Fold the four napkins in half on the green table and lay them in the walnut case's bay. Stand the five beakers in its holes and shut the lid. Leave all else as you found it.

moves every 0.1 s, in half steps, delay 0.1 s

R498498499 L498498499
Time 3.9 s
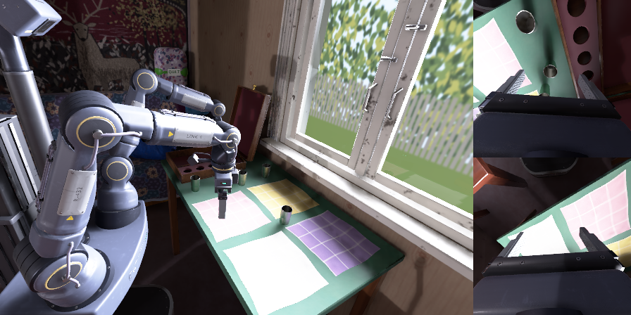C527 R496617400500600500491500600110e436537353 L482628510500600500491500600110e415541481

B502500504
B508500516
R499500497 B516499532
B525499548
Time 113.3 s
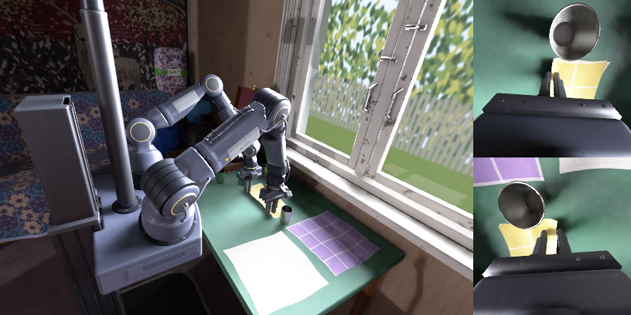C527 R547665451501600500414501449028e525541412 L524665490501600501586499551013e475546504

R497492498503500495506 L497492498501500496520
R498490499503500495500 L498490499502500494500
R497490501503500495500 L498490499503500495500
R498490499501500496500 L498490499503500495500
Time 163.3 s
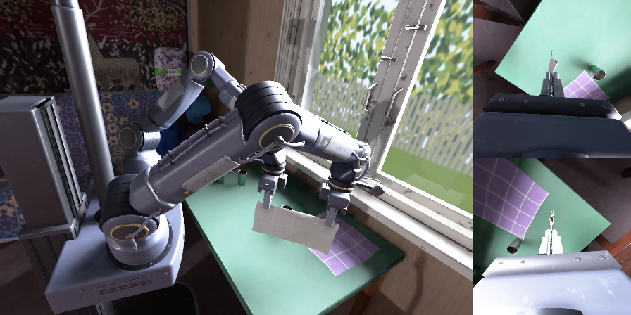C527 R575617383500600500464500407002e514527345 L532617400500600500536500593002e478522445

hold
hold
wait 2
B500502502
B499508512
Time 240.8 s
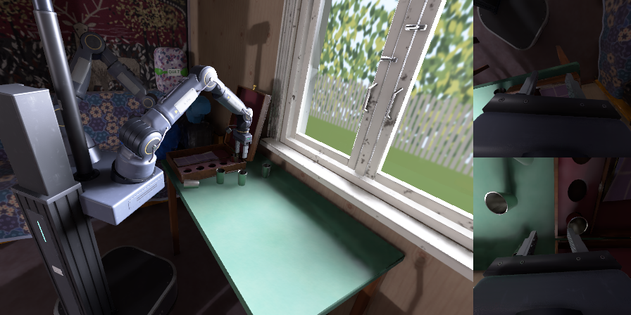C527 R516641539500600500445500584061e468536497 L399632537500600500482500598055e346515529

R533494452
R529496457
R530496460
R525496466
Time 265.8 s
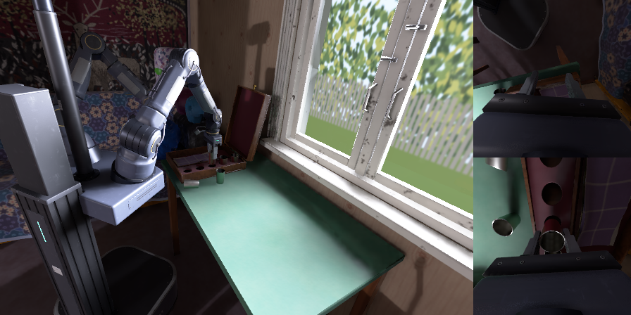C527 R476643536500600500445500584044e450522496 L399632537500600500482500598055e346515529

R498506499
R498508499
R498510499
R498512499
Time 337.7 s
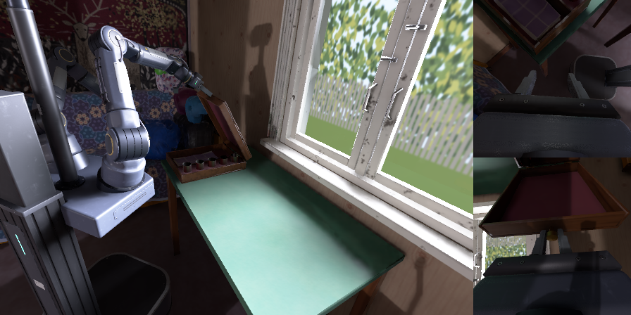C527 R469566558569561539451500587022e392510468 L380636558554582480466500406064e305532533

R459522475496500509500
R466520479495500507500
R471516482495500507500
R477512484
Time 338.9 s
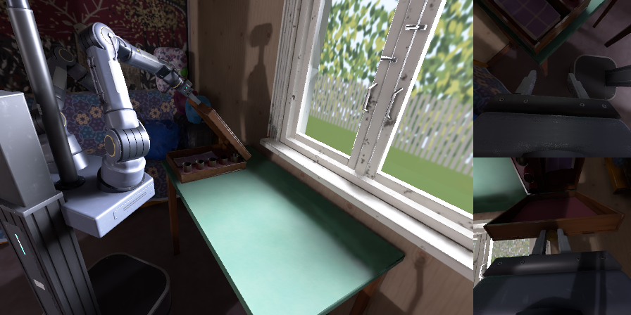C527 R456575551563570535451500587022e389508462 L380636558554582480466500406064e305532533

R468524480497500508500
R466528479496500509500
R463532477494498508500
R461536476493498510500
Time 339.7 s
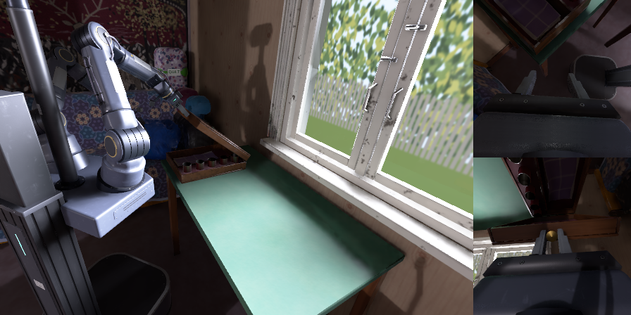C527 R441590543554579530451500587022e386508459 L380636558554582480466500406064e305532533

R458556473494500513500
R459558475494500513500
R461560476492500512500
R463562477492500512500
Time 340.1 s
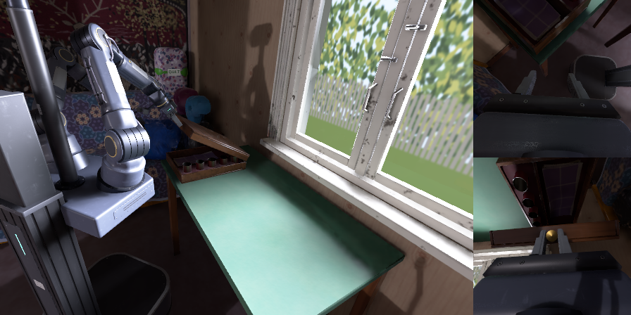C527 R433603538547584527451500587022e384509460 L380636558554582480466500406064e305532533

R464564478494500513500
R466566479494500513500
R470564480494500513500
R474564482493500510500
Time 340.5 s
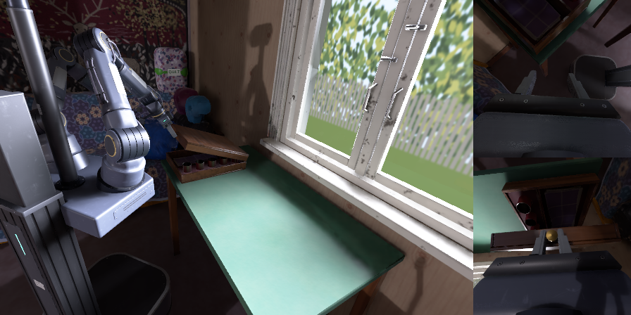C527 R427617534541588523451500587022e383512465 L380636558554582480466500406064e305532533

R475564483493500510500
R477562484494500508500
R480558486496500509500
R482556488496500509500
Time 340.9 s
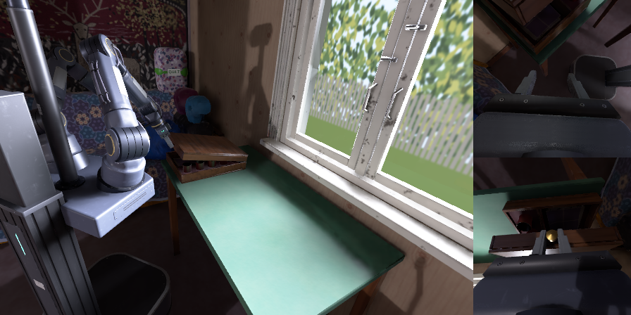C527 R422631532536591520450500587022e382516472 L380636558554582480466500406064e305532533

R483552489496500509500
R485550490494500508500
R490544490495500507500
R490538490495500507500
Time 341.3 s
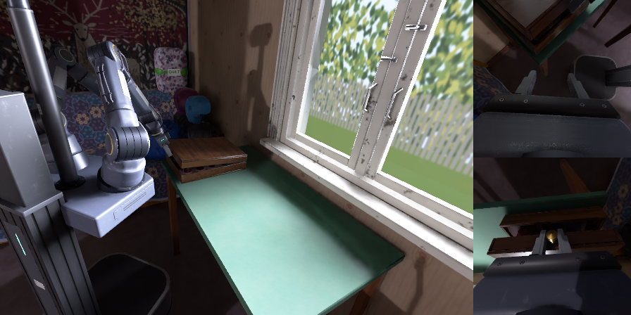C527 R420642531531593518450500587022e383521480 L380636558554582480466500406064e305532533

R491530492
R493526493497500505500
R493520493497500505500
R495516494
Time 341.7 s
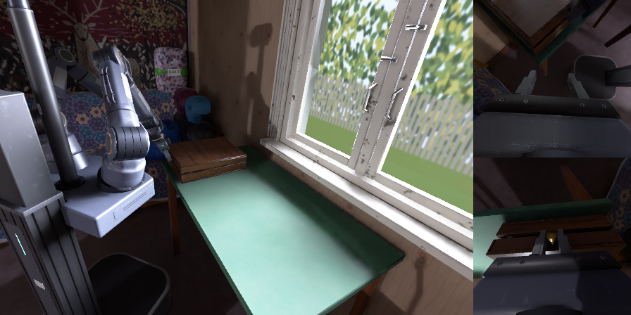C527 R419649530529594516451500587022e384526486 L380636558554582480466500406064e305532533

R495512494498500503500
R495510494
R495508494498500503500
R495512494
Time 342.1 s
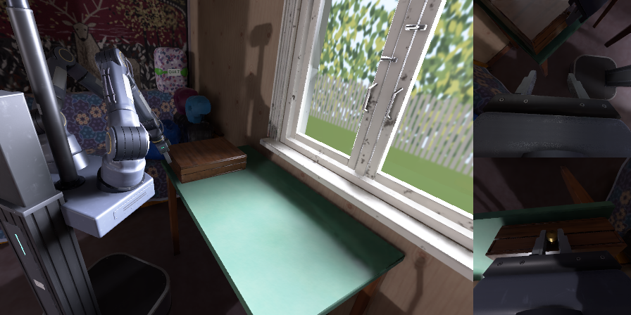C527 R419651530528595516451500587022e385527487 L380635558554582480466500406064e305532533

R495514494
R495516494
R495516494498500503500
hold
hold
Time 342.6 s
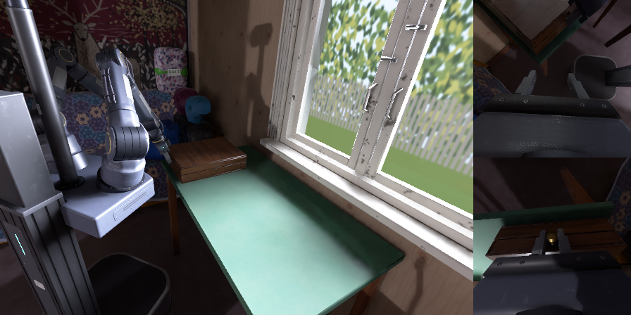C527 R419651530528595516451500587022e385527487 L380636558554582480466500406064e305533534

R496506495
R496504495498500503522
R496502495
R496502495499500502500
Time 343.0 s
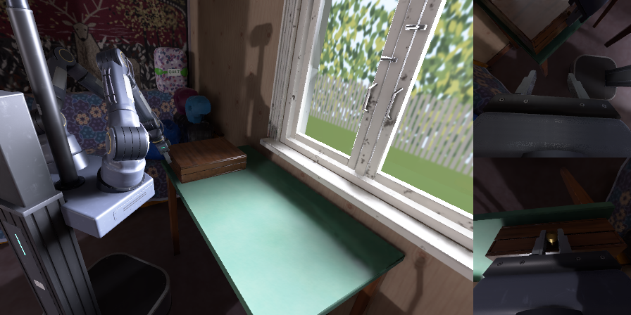C527 R419651530528595516451500587022e386526487 L380636558554582480466500406064e305533534

hold
hold
hold
hold
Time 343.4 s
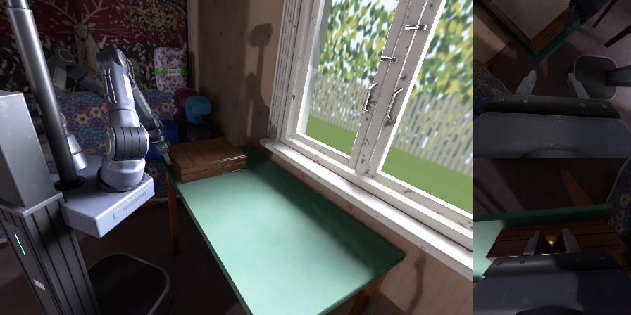C527 R418651530527595515451500587044e386527487 L380635558554582480466500406064e305532533

R501494498
R499490497500500500507
R496482495
R495476494499500502513
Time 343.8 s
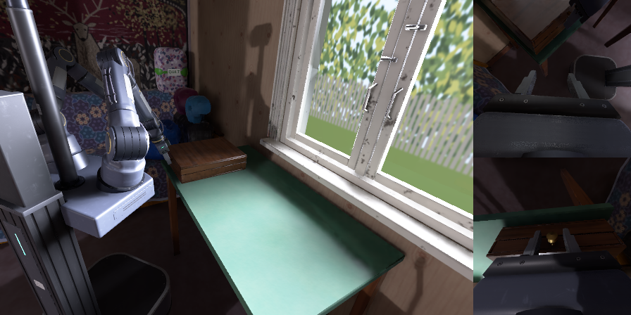C527 R418650530527595515451500587044e386526487 L380635558554582480466500406064e305532533

R495470494
R493468493499500502514
R491468492
R491470492502500501504
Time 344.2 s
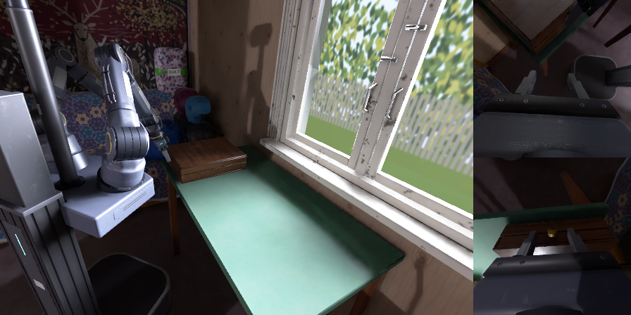C527 R417645529526595514451500587062e387522483 L380636558554582480466500406064e305532533

R489470488499500502500
R488470482499500502504
R485468475
R484464467499500502504
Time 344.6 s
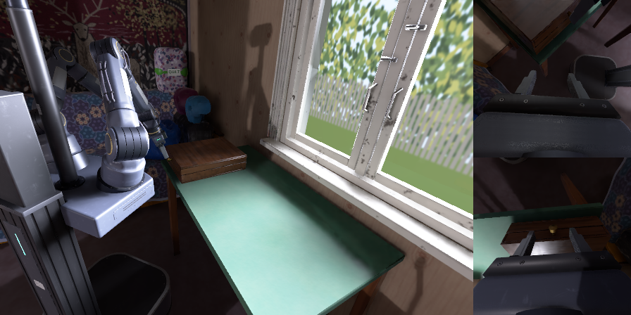C527 R415639527525596514451500587070e387517477 L380636558554582480466500406064e305532534

R483462462
R482464459499498502503
R482466459499498502500
R484468460
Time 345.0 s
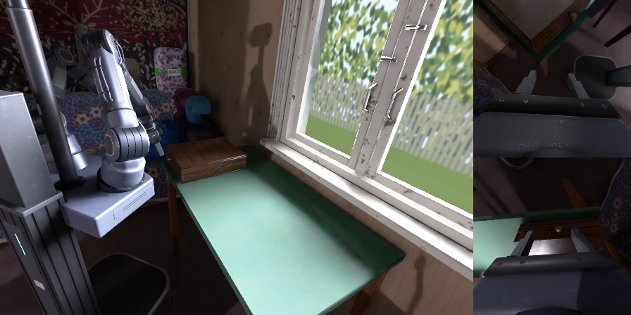C527 R411631519524596514450500587077e387511467 L380635558554582480466500406064e305532534

R485472461499500502500
R488476465499500502503
R491482474
R494488484
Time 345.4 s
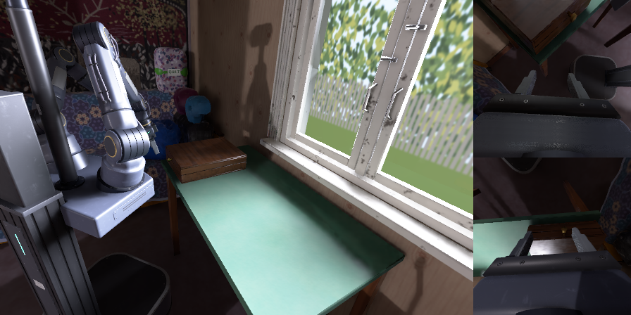C527 R408626512523596513450500586080e388507457 L380635558554582480466500406064e305532534

hold
R501498496
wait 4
R503498499
hold
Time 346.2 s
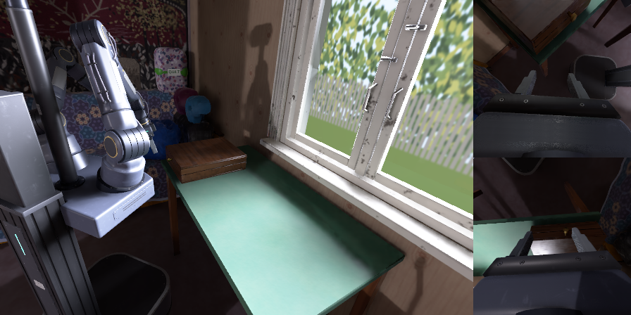C527 R407624510523597513450500586080e388506455 L380636558554582480466500406064e305532534

hold
hold
hold
hold
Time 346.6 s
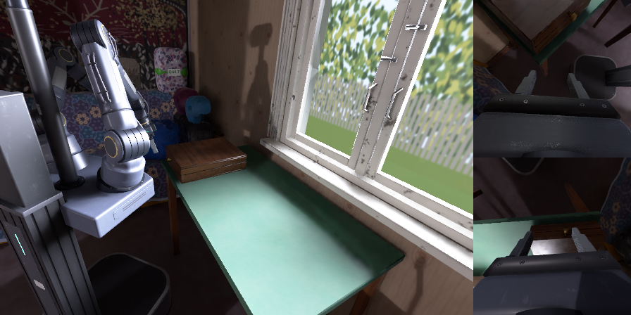C527 R407624510523597513450500586080e388506455 L380635558554582480466500406064e305532534

hold
hold
hold
hold
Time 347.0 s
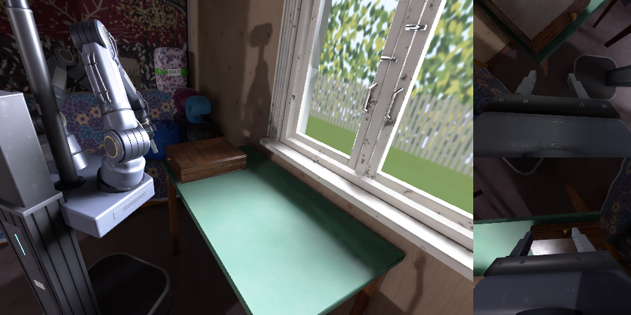C527 R407624510523597513450500586080e388506455 L380635558554582480466500406064e305532534

hold
hold
hold
hold
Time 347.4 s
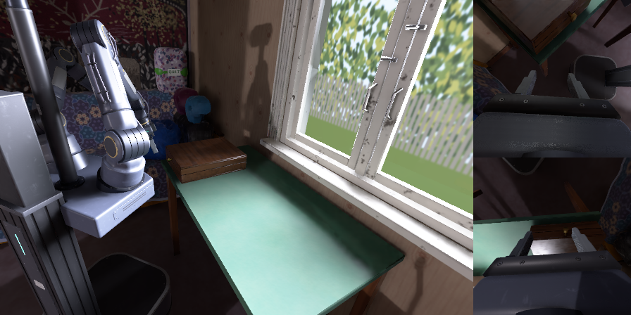C527 R407624510523597513450500586080e388506455 L380635558554582480466500406064e305532534

done
